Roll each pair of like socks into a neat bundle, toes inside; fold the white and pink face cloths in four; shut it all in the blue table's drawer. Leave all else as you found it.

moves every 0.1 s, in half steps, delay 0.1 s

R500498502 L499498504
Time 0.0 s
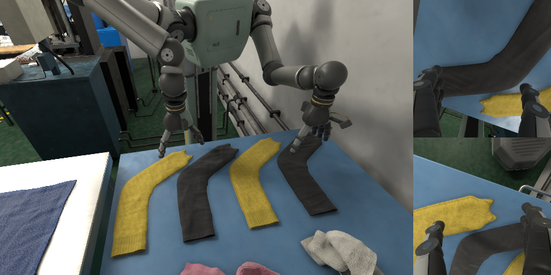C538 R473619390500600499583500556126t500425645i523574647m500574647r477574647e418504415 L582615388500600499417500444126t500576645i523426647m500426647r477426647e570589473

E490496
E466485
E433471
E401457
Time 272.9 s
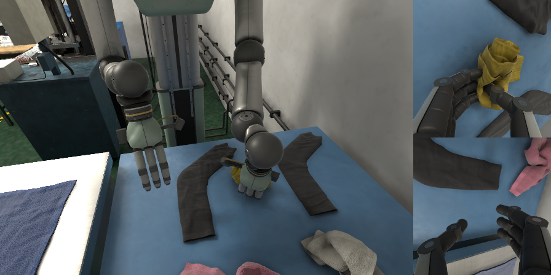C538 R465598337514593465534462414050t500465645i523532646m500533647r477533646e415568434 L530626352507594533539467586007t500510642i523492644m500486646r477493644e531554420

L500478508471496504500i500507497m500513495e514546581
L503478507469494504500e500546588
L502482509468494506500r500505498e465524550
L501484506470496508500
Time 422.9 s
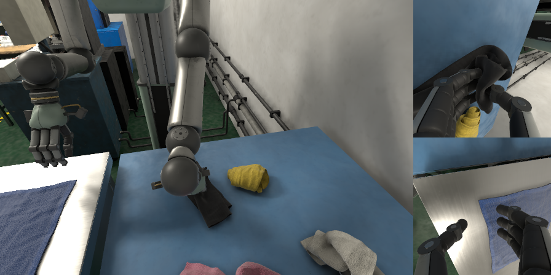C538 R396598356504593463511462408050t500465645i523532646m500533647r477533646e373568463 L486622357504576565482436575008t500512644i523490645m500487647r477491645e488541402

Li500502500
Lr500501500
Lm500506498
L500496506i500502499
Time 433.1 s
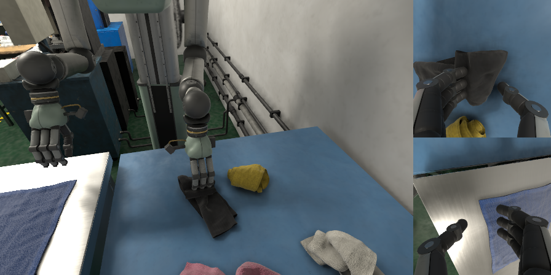C538 R396598355504593463511462408050t500465645i523532646m500533647r477533646e373568463 L489626358499595468469530590046t500533645i523470647m500469647r477469647e485568467

L501500496494500500500t500488500i500513500m500512500r500512500
L501500496494500500500t500488500i500512500m500513500r500512500
L503500497494500500500t500488500i500512500m500513500r500513500
L503500497492500500500t500490500i500506499m500506499r500506499
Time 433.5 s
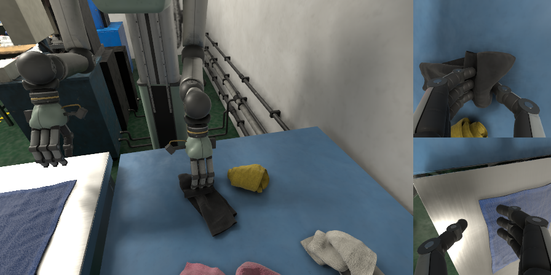C538 R396598355504593463511462408050t500465645i523532646m500533647r477533646e373568463 L490626356499593464468534588021t500520645i523483647m500482647r477482647e483568468

L501500498491500501500t500495500i500506499m500507499r500506499
L501502498491500501500i500502499m500503499r500502499
L503502497489500501500t500493497i500506498m500507498r500506498
L503502497487500500500t500484493i500510497m500511496r500510497
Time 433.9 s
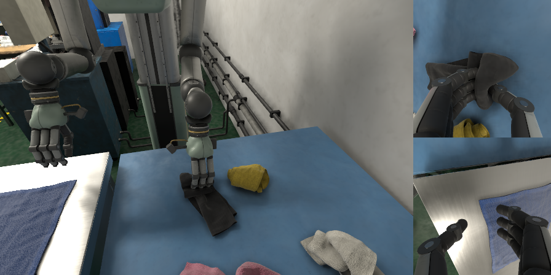C538 R396598356504593463511462408050t500465645i523532646m500533647r477533646e373568463 L490626355498590457468540586015t500516645i523487647m500484647r477485647e480567470

L503502497485500500500t500477488i500513495m500515494r500514495
L503504497484500499500t500479490e495498517
L503504497483500501500t500481491m500514495e506500523
L502502499481500500500t500482491i500509496r500509496
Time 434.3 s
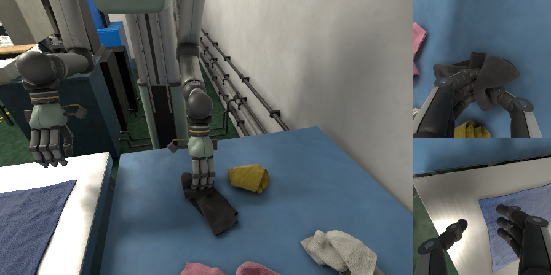C538 R396598356504593463511462408050t500465645i523532646m500533647r477533646e373568463 L491627354498585447468550581011t500513643i523490646m500485647r477489646e479567474

L502504499477500501500t500484493i500508497m500513495r500508497e510498530
L501504496472500502500e522498532
L502504499481500500500
L499502502491500501500t500485493
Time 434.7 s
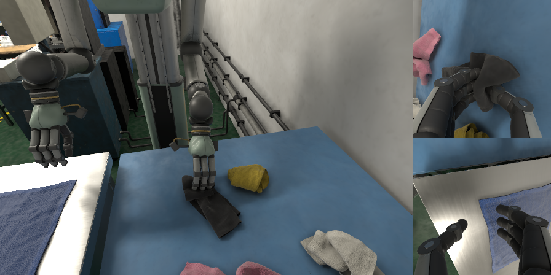C538 R396598356504593463511462408050t500465645i523532646m500533647r477533646e373568463 L491627353498575434468562572011t500513643i523490646m500485647r477489646e481566480

Lm500513495
hold
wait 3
Li500508497
hold
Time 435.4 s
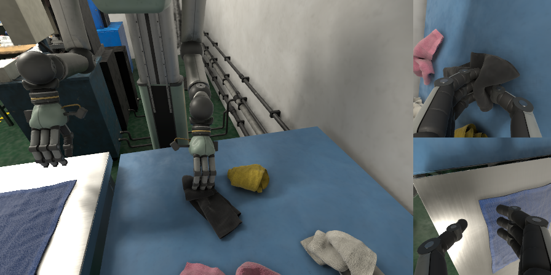C538 R396598356504593463511462408050t500465645i523532646m500533647r477533646e373568463 L491627353498574433467563571011t500513643i523490646m500484648r477489646e481566480

Lr500508497
hold
hold
Lt500486494
hold
hold
hold
hold
hold
hold
hold
hold
Lm500512496
hold
hold
hold
hold
hold
Lt500487494
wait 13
L498498512504502499500
L495496522509502499500
L494494527513502498500r500508497
L494494527513502498500
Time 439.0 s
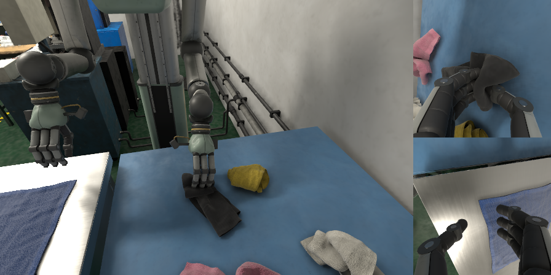C538 R396598355504593463511462408050t500465645i523532646m500533647r477533646e373568463 L491626357498578438469559575011t500513643i523490646m500484648r477489646e481566482

L496494528511502497500
L496492526511504499500i500507497
L497492524513502500500
L496494526513502498500
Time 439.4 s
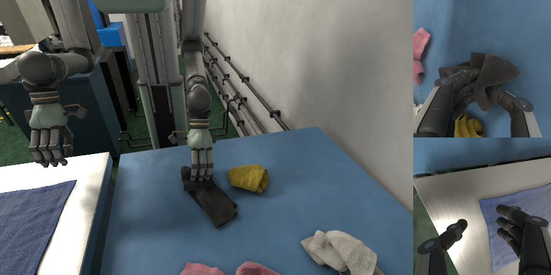C538 R396598356504593463511462408050t500465645i523532646m500533647r477533646e373568463 L490625362498583445471552580011t500513644i523490646m500485648r477489646e482565484

L496494526513502498500
L496494526513502498500
L496494526513502498500t500487494r500507497
L494492525513504498500
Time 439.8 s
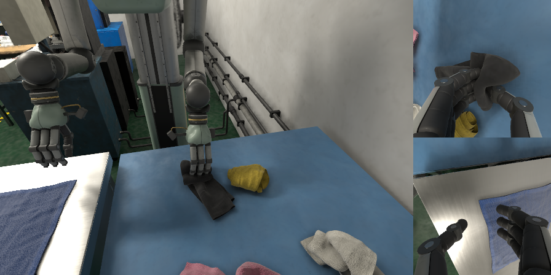C538 R396598355504593463511462408050t500465645i523532646m500533647r477533646e373568463 L489624368499588453473545585011t500513644i523490646m500485647r477489646e484565485

L494494525515502498500
L495494524515502498500
L498490514517502499500r500506498
L498486506521502500500
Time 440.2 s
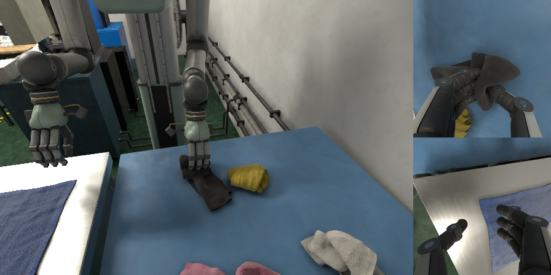C538 R396598356504593463511462408050t500465645i523532646m500533647r477533646e373568463 L488623372499593464475535590011t500513644i523491646m500485647r477490646e488566484

L498486499525500499500
L499486496525500499500
L502486494525500499500
L500488494525500499500
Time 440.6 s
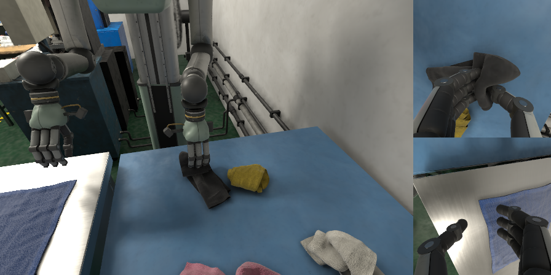C538 R396598355504593463511462408050t500465645i523532646m500533647r477533646e373568463 L488620372499598482475518595011t500513644i523491646m500485647r477490646e493568473

L500490487525498499500
L501492484523498499500t500487494
L501492484523498499500
L501494484525498499500
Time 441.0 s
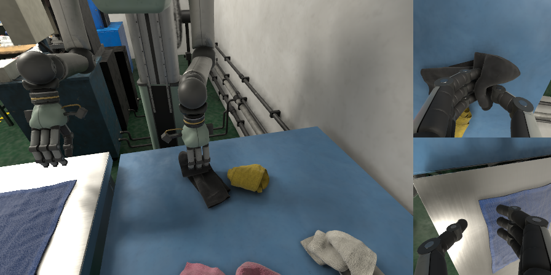C538 R396598355504593463511462408050t500465645i523532646m500533647r477533646e373568463 L488619369500600500474500597011t500514644i523491646m500486647r477490646e495568459

L501496482525498499500
L502496480525498499500m500510496
L502498480525500499500i500505498
L504500480525498499500
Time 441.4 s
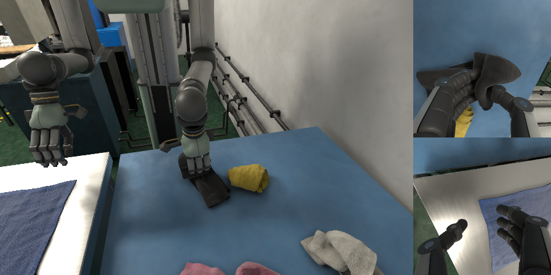C538 R396598355504593463511462408050t500465645i523532646m500533647r477533646e373568463 L488619365501598519473482595011t500514644i523492645m500486647r477490646e494566444

L503502482523498499500
L501502482523498499500
L501504482523498499500
L501504482523498499500t500486494
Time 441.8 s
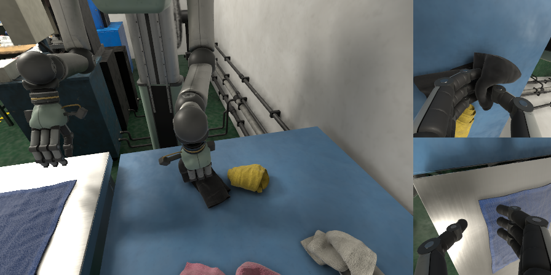C538 R396598355504593463511462408050t500465645i523532646m500533647r477533646e373568463 L489619361501593537471465589010t500514644i523492645m500486647r477491646e493561430

L503504484523498499500
L502506486523498499500
L501506490523498499500i500505498
L500506494524498497500
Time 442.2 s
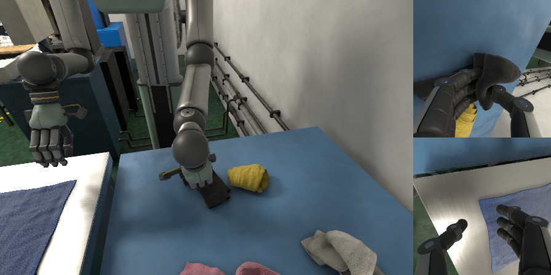C538 R396598355504593463511462408050t500465645i523532646m500533647r477533646e373568463 L490621358501585553470450581010t500514644i523492645m500486647r477491646e492553416

L499506496524498497500t500486494
L501504498521498498500
L500500500513500500500
L501498504504500499500
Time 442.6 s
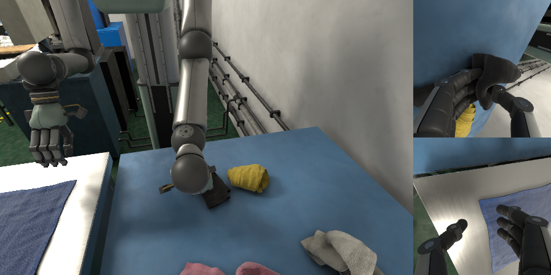C538 R396598355504593463511462408050t500465645i523532646m500533647r477533646e373568463 L489622356502576565468438572010t500514645i523492645m500487646r477491646e490541402

Lm500509497
hold
hold
hold
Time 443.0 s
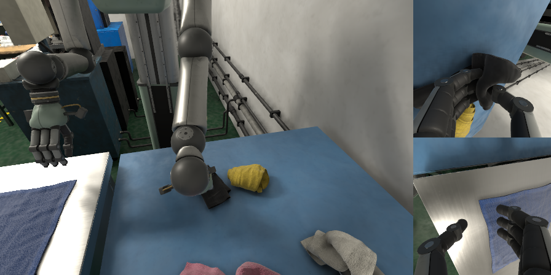C538 R396598356504593463511462408050t500465645i523532646m500533647r477533646e373568463 L490622357502575566468438572010t500514645i523492645m500487646r477491646e490541401

hold
hold
hold
L500496506
hold
